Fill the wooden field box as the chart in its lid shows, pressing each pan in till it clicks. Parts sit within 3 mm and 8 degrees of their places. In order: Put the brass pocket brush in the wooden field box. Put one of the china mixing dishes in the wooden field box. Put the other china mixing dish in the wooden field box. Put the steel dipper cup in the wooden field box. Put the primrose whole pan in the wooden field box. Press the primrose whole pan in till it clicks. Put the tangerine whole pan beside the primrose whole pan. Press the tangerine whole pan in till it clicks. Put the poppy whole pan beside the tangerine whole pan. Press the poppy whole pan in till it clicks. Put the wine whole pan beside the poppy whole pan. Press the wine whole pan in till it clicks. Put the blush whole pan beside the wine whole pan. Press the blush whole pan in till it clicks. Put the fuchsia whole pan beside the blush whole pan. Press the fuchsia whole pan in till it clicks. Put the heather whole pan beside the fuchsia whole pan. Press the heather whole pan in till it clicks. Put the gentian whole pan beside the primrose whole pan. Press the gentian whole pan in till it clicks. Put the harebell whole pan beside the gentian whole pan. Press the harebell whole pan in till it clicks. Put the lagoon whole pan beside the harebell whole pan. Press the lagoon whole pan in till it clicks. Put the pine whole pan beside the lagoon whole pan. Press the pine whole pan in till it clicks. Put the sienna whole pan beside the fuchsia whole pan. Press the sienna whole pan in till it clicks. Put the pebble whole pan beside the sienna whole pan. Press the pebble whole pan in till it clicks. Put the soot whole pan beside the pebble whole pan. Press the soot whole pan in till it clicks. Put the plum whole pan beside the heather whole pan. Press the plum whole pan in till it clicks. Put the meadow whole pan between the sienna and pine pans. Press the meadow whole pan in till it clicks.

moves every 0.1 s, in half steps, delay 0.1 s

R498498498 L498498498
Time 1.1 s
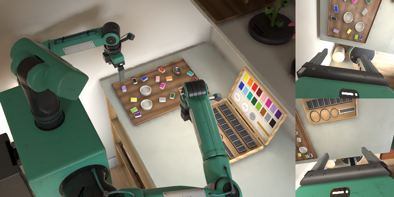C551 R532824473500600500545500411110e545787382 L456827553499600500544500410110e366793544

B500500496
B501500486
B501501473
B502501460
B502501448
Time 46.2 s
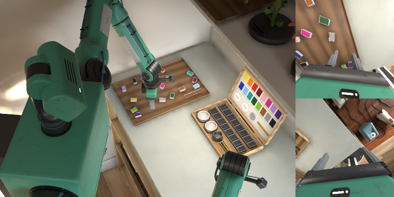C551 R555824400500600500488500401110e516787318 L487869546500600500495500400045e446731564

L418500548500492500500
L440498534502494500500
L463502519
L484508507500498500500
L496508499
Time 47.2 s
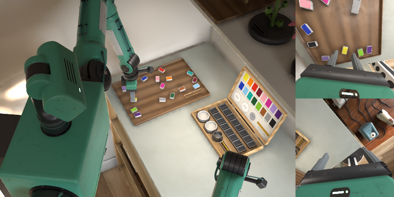C551 R555824400500600500488500401110e516787318 L470871556500600500501500400031e445727564

L498524500
L498522500
L498520498
L498516498
L498510498
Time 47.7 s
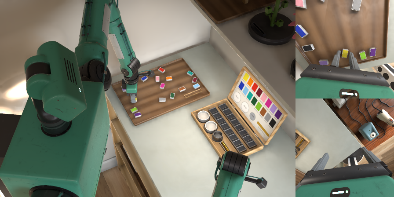C551 R555824400500600500488500401110e516787318 L471877557500600500499500400029e448733564

hold
hold
hold
L496498497500500500471
hold
hold
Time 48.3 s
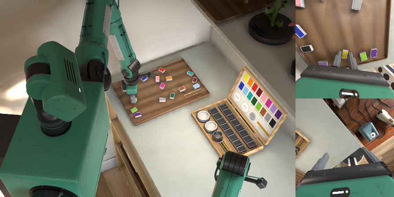C551 R555824400500600500488500401110e516787318 L471878557500600500499500400018e449733564

hold
L498490500
L498474500
L509462496500498500500
L528456492500496500500e478478497
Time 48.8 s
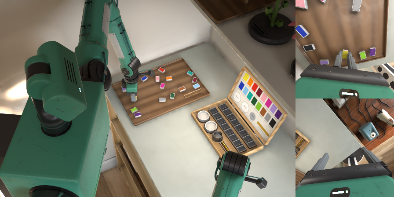C551 R555824400500600500488500401110e516787318 L472873557500600500499500400018e447729564

L558464488500494500500
L587482485500490500500
L608496482500486500500
L621498480502484500500
L627496480502484498500
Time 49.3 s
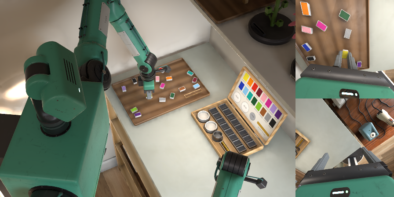C551 R555824400500600500488500401110e516787318 L496869553499600500510500401018e450735564

L625496479500484498500
L625496477500484498500
L625496479500484500500
L627496480500484500500
L627498480500484498500
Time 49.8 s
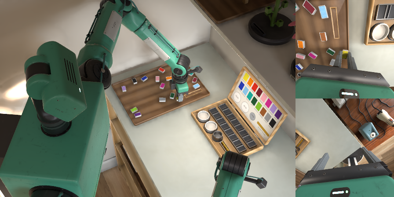C551 R555824400500600500488500401110e516787317 L531869548499600500525500403018e466750562

L625498479500484498500e581556472
L625496477502484498500
L621494478502486498500
L608496482500486500500
L589500486500488500500
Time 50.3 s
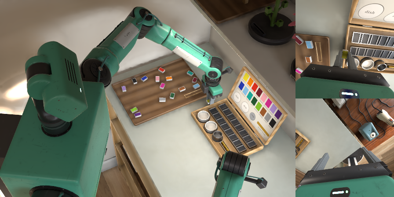C551 R555824400500600500488500401110e516787317 L565869543499600500539500408018e487764553

L562508488500492498500
L534512493
L511512496502498498500
L500508498
L496502499500500500500
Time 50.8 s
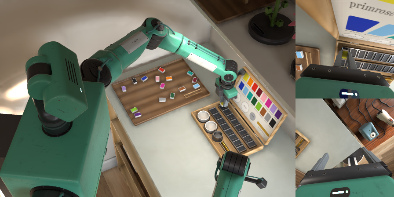C551 R555824400500600500488500401110e516787317 L575872541500600501543501410018e495769548

hold
hold
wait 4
L498504498
L496510497
L496512499500502500500
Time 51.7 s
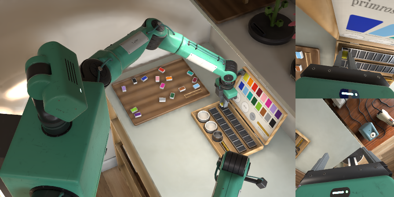C551 R555824400500600500488500401110e516787317 L575874541500600500543500410018e495770547

L498510500
L498508500
L496504497
L496502499
hold
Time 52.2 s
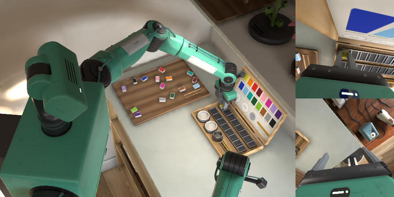C551 R555824400500600500488500401110e516787318 L574876541500600500542500409018e496771546

hold
L498502500500500500510
L498502500500500500504
L498500498
Le509498494
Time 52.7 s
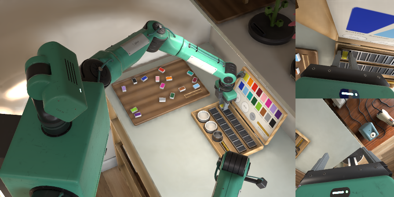C551 R555824400500600500488500401110e516787318 L574876542500600500542500409022e496771546

L496494497
L496484497
L495480505
L492486519
L489496522
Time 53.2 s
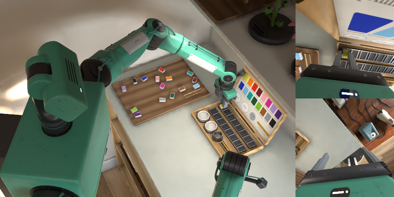C551 R555824400500600500488500401110e516787317 L574874543500600500542500409022e495769548

L491504514
L498518502
L498542498
L496554499
L498554500
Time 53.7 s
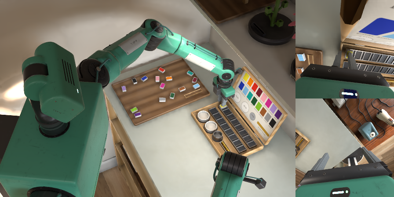C551 R554823399500600501488501401110e516787318 L573875545502600499542498409022e495771547

hold
hold
hold
hold
L498514502
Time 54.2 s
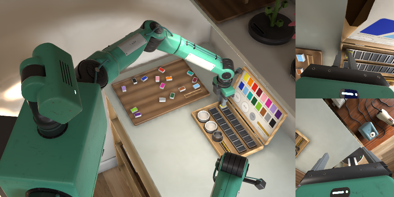C551 R554824400500600501488501401110e516787318 L573875545501600498542497409022e495771547

L496480501
L491466504
L478460510504502499500
L462472517502504498500
L453488527500506500500
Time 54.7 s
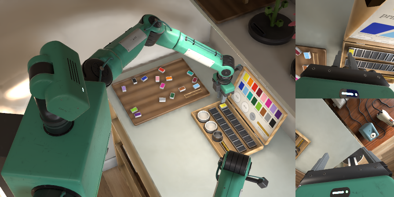C551 R555824400500600500488500401110e516787317 L570869548500600500540500409022e489766552

L445500540500508500500
L435502548500508500500
L420500559500510500500
L409496565500512500500
L402496569500514500500
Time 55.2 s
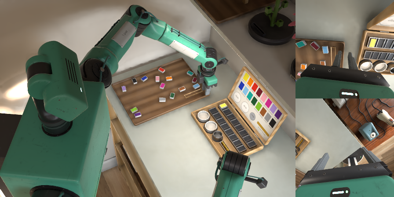C551 R555824401500600500488500401110e516787317 L550869562500600500532500405022e475758559

L397498572500514500500
L397500572500514500500
L401500571500512500500
L406498568500512500500
L416500558500510500500
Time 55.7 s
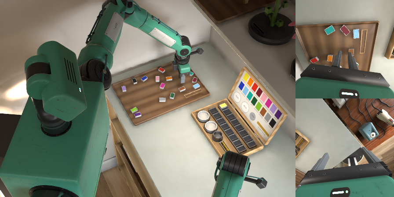C551 R555824400500600500488500401110e516787317 L524869582500600500520500402022e462747563

L436506544500508500500
L457512528500506500500
L479514512
L491514502
hold
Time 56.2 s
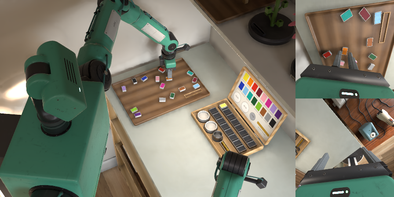C551 R555824400500600500488500401110e516787317 L514873589500600500515500401022e460745564

hold
hold
L496508497502502500507
L496520499502504500500
L498524498
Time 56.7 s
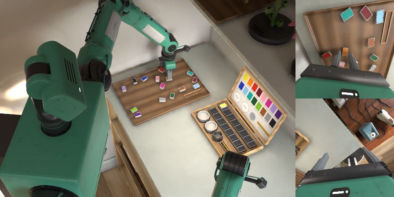C551 R555824400500600500488500401110e516787317 L513875589500600501514501401029e461747563

L498520498
hold
L496500497
hold
hold
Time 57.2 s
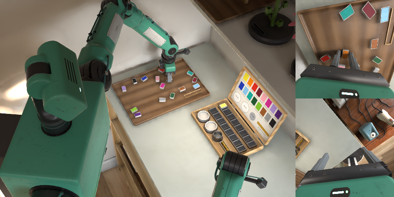C551 R555824400500600500488500401110e516787317 L513878589500600501514501401029e462749563

L498498498500500500471
hold
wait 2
L498494500
L498482500
L501466496
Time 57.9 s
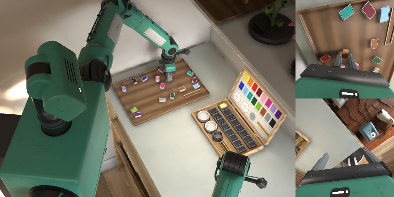C551 R555824400500600500488500401110e516787317 L513877589500600501513501401018e462748563

L513454484500498500500
L528450471500496500500
L551468453500492500500
L570486437500490500500
L583498425500490500500
